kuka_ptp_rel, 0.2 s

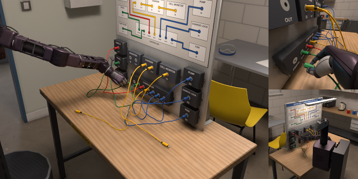R joints 55 61 -75 61 25 -56 147, 551 -579 901, 62 -17 -77, -26 -97 0, 4, tips 14 27 104, 13 48 106, 6 38 53, -9 36 47, -18 35 43. Torso joints 713. Base. Camera -532 -1479 1568, 71 55 -45, 61 -79 0

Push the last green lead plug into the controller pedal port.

PTP_REL {A1 0.02, A2 0.07, A3 0.03, A4 0.22, A5 -0.01, A6 -0.15, A7 0.02}
GRIP(0.0)
